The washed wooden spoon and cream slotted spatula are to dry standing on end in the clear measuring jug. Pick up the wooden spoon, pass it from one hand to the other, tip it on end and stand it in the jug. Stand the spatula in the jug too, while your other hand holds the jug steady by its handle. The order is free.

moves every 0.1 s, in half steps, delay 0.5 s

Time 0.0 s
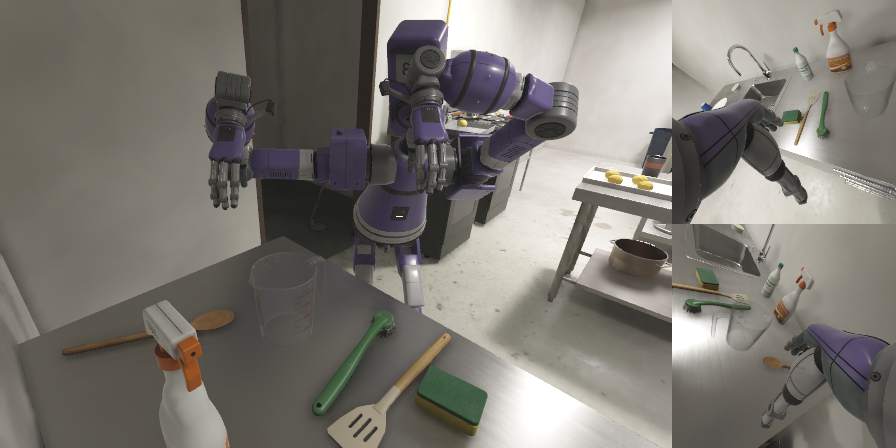C527 R449568423500600499501499400096t515488623i521606624m504606625r487607622e431574495 L543556417500600500499500600096t515512623i521394624m504394625r487393622e616526441

hold
Lm500502500
Li498500500m500519499r500511501
Li496500500m500544485r500542494
Li495500500m502556462r502564467
Lm502543456r503553447
Li498500500m502519468
Lr501504475
Lm500501494
Li500501500m500500495r500499496
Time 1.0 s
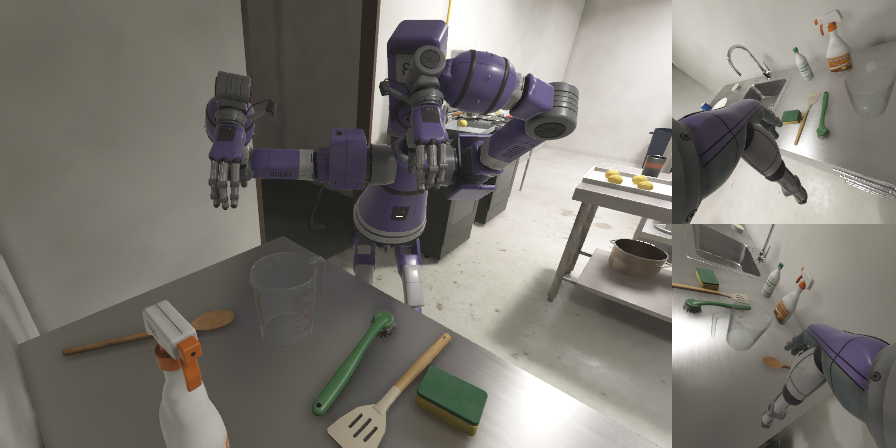C527 R449568423500600499501499400096t515488623i521606624m504606625r487607622e431574495 L543556417500600500499500600087t515512623i518395624m504426618r487421621e616526441

Rt500506501i500494501m500494500r500494500 L501504493500498500500t500494501i500506501
R500500500500498500500t500511501i500489501m500488500r500488500 L501510480501496502500t500489501i500511501
R499500498t500511501i500488501m500488500r500488500 L501522461501490504500t500488501i499514499
R500500496497496499500t500512500i500488500m500488500r500488500 L503532443502484506500t500489499i499514492
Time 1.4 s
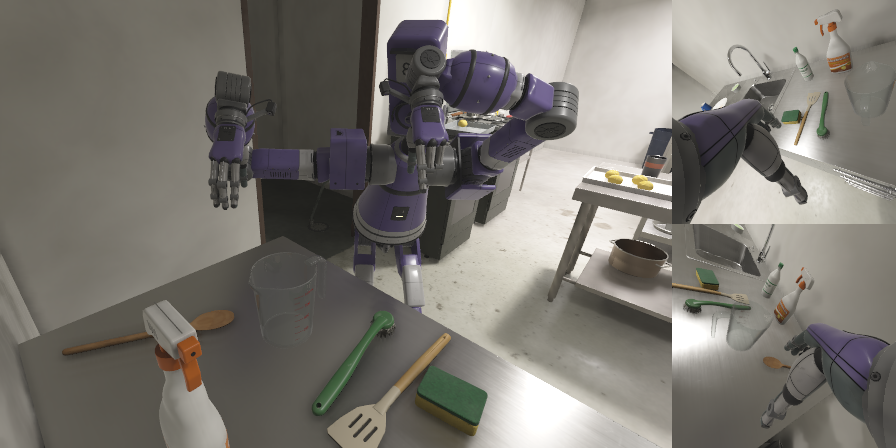C527 R449568423500600499501499400096t515488623i521606624m504606625r487607622e431574495 L543556417500600500499500600072t515512623i516395624m506456579r490461569e616526441

R500502494497494499500t500512500i500489500m500488500r500488500 L504542429503482507500t500490494i500514485
R500502496498494501500t500512500i500489500m500488500r500488500 L504546423503480507500t500488487i501512485
R500500496498494501500t500513500i500489500m500488500r500488500 L504550423500478506500t500489484i501510490
R500500496497494499500t500502500i500499500m500499500r500495500 L503550428500478504500t501490487i502510496
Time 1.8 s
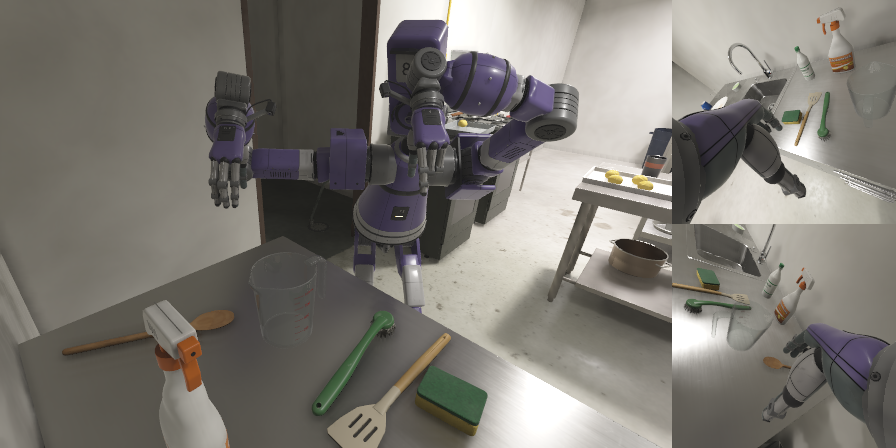C527 R449568423500600499502499400087t515496624i521597626m504598625r488598622e431574495 L543557414499600500497500600059t515504624i516404625m506456574r490460566e616527440

R498500494497494499500t500510499i500495499m500498499r500495500 L503550432501478504500t501489493i500502499
R498500494497494499500t499500500i500497500m500497500 L503550436503478503500t501491498i501504500
R500500496498492501500t500503500i500495500r500497500 L501552439503478501500t500496499i501506498m500500499r500500499
R500502496498492501500t500501500i500497500m500496500r500498500 L503550443500480500500t500501500i500503500m501500500r499500500
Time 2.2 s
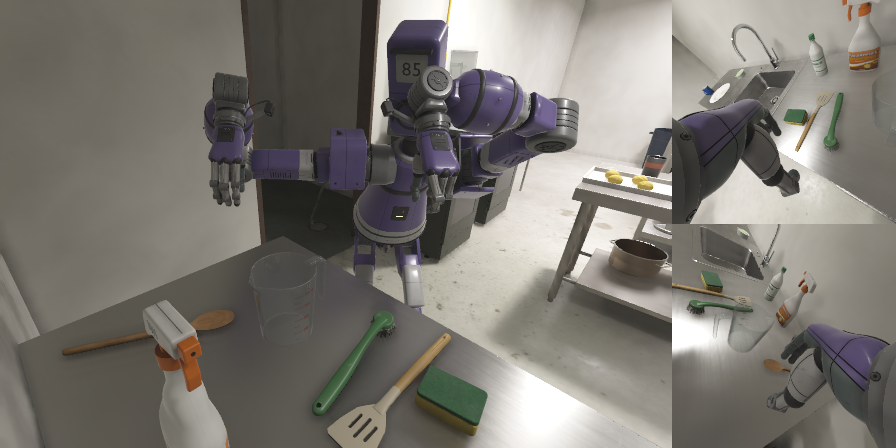C527 R449569422500600498506498400059t515510624i521583626m504584625r488584622e431574495 L543566399494600502483497599035t516489616i516422610m506456574r490460566e615533436

R500502496496494500500t501511499i500495500 L503552449500480500500t500499500m501500500r499500500
R500502496497494499500t502523496i500488498m500495499 L501552454501480497500m500500501r500500501
R500500496497494499500t500503500i500498500m500499500 L501554459501478497500t500496499i501505499m500500499r501500499
R500500494498494501500t499492501i500504500 L502554462500478496500t500499500i500499500m499500500r501500500
